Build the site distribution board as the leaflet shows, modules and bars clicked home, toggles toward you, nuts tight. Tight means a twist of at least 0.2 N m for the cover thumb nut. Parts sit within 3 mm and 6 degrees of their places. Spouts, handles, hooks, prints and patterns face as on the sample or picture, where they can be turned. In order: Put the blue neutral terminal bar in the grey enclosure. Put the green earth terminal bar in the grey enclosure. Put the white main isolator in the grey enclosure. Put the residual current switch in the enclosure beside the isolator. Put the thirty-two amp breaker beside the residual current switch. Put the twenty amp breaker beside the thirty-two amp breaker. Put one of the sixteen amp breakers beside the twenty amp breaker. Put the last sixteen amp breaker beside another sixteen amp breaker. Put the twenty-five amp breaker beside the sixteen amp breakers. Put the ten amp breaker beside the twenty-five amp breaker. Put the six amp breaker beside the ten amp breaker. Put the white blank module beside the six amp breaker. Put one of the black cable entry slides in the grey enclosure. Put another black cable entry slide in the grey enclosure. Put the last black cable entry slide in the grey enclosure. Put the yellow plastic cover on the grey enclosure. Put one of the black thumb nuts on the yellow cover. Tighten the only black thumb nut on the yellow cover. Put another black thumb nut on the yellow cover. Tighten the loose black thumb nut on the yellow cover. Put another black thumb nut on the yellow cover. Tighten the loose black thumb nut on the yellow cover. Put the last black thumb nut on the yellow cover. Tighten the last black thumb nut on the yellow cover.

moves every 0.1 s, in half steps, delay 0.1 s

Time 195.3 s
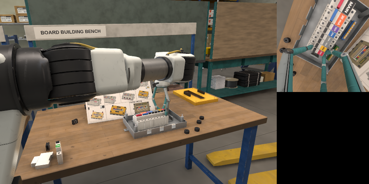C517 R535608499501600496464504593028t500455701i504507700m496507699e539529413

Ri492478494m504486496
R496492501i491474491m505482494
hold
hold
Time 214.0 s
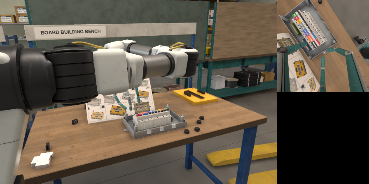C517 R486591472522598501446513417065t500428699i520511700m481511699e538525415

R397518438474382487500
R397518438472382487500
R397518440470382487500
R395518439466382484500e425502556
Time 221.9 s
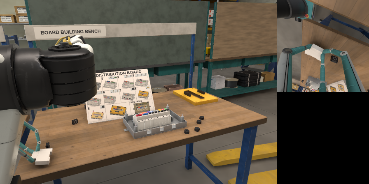C517 R395613418531595507479500598028t500449701i506501698m496501698e452513442

R542450505480500594500e797498496
R540460503479500596500e801534462
R538466502479500596500e801562426
R538476504479500596500
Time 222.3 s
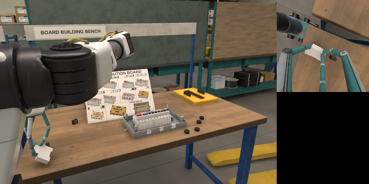C517 R398607418480598495479500598028t500449701i506501698m496501698e497515439

R536484504479502596500
R535494506482502592500
R531502507484504582500
R526508513488504571500
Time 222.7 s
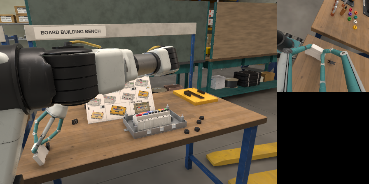C517 R401604417436575484478502598028t500449701i506501698m496501698e533529419

R520512514493504554500
R514516513498504536500
R507512507
hold
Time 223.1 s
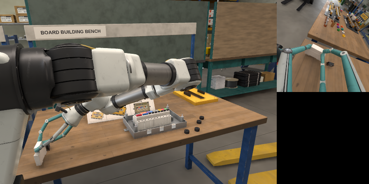C517 R403605420419557483480500598028t500449701i506501698m496501698e542536408

hold
hold
hold
hold
hold
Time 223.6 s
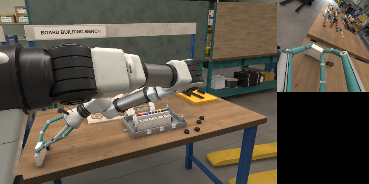C517 R403605420419556484480499598028t500449701i506501698m496501698e542537407

hold
R497496495
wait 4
R498500500496500499500
R498502502494498501500
R498508502492498501500
R497510504492496501500
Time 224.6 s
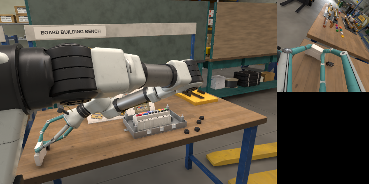C517 R402605420419555482480501598028t500449701i506501698m496501698e542538408

R498512500
R498512500496498499500
R500514498
R500514498
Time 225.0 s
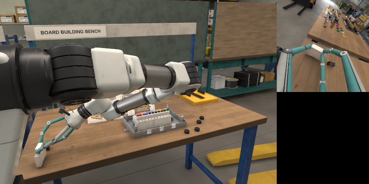C517 R402608420419555479478505597028t500449701i506501698m496501698e541539408

R498512498
R498508498
hold
R498498498
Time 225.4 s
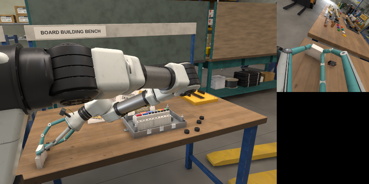C517 R402609420419555479478505597028t500449701i507500698m497501698e541540409

hold
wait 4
R499498496t500513499i508504500m497502502
Rt500475498i513508499m494503504
Rt500467497i512506497m491503505
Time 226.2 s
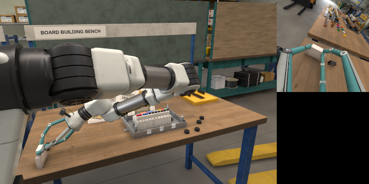C517 R402609420419555479478505597030t500449701i509503698m497503699e541540409

Rt500467496i514507498m489501504
Rt500499500i506503501m487500503
Rt500515502i501500502m486499502
Rt500516502i497498502m485498501
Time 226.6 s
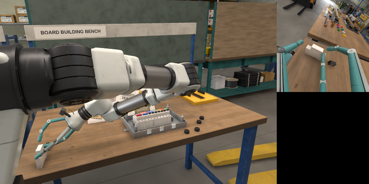C517 R402609420419555479478505597060t500422699i524510697m495503700e541540408

Rt500509501i497499501m484497501
hold
Ri499500500m486497503
Rm488501505
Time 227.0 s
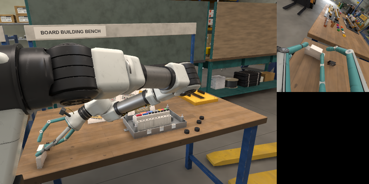C517 R403609420419555479478505597051t500434700i521508698m492499698e541539408

Rm491503506
Rm494505506
Rm494508505
Rm493510504
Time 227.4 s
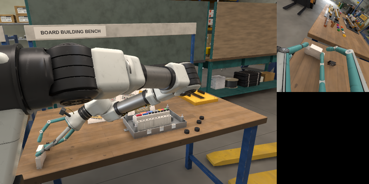C517 R403609420419555479478505597049t500435700i521508698m495501701e541540408

Rm492509502
Rm490506500
Rm488502498
Rm488498498
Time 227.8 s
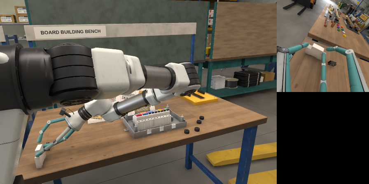C517 R403609420419555479478505597051t500435700i521508698m495506700e541540408

Rm489496500
Rm491495503
Rm496494504
Rm504493503
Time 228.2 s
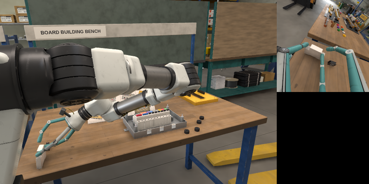C517 R403609420419555479478505597052t500435700i521508698m491500697e541540408

Rm508496503
Rm507502503
Rm503506501
Rt500502500i499501501m498506499
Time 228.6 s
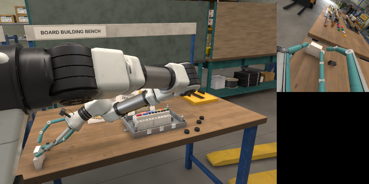C517 R403609420419555479478505597047t500435700i521508698m499498702e541540408

Rt500504499i499502501m496503498
R498496502i499502501
R497494506t500502500
R497484506t500501500m499501500e503504494
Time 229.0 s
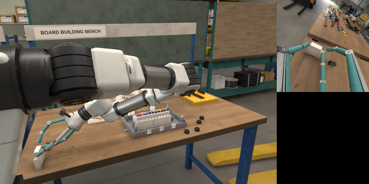C517 R402609420419555479478505597046t500438699i520510699m495502700e541540409

R495468503500500498500e507496493
R496442499501500492500
R492422497505500483500
R489422492510498463500
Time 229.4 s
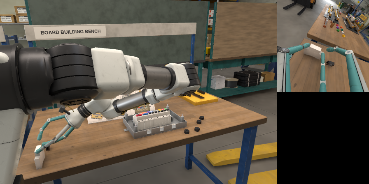C517 R402604421420556479478505597046t500439700i519511699m495503700e541537409

R486434489514498444500
R480458488519498422500
R477482494525500405500e338410637
R474496498530502398500
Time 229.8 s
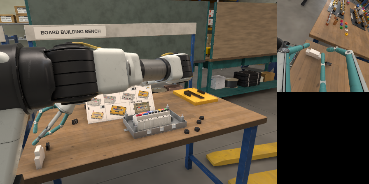C517 R401596419440578482477505597046t500439700i519511699m495503700e527527424

R474504500532504398500
R478502496529502414500
R485500493521502435500
R493500493515500458500
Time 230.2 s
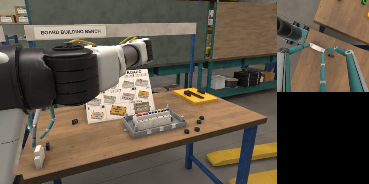C517 R400598420487599496479502598046t500439700i519511699m495503700e493514440

R499498496508500477500
R501500496
hold
hold
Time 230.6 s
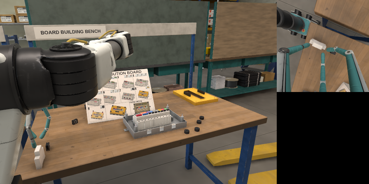C517 R401599420500600500479500598046t500439700i519511699m495503700e485511442

hold
hold
hold
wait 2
Rt500489500m486508500
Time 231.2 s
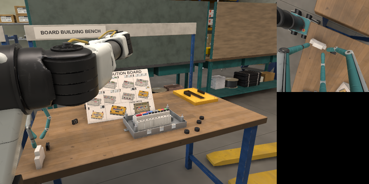C517 R401599420501600500479500598046t500439700i519511699m495503700e484511442

hold
hold
hold
hold
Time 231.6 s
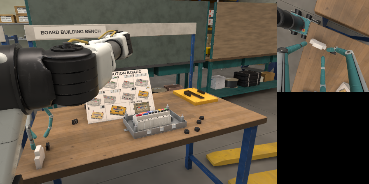C517 R401599420501600500479500598064t500429700i519511699m481511700e484511442

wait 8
R498502498500498500500
R497506495500496500500
R495512495500492500500
R493518493500490500500
R491528492500488500500
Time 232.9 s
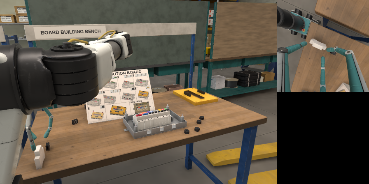C517 R400600419500600500477500597064t500429700i519511699m481511700e484512442

R493536493
R495540493500494502500e498520500
R497538493e502516500
R499528494
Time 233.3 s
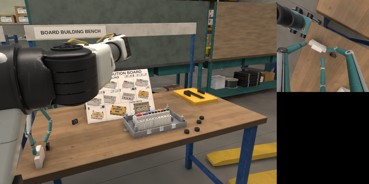C517 R399605419500600500472500596064t500429700i519511699m481511700e482515443

hold
R499506496
hold
hold
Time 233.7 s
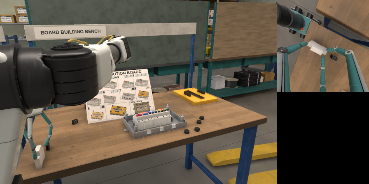C517 R399609418500600500472500596064t500429700i519511699m481511700e482516443

hold
hold
Rt500527500i484491499m516490498
Rt500533500
Rt500527499
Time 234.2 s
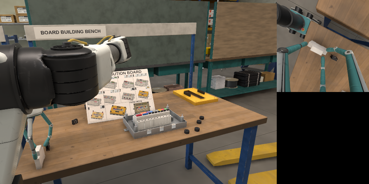C517 R399609418500600500472500596039t500446700i511506699m490506699e482516443

Rt500520499i493495498m508495498
Rt500528497i490491496m511491496
Ri486486493m514486493
Rt500525496i483479490m517479490
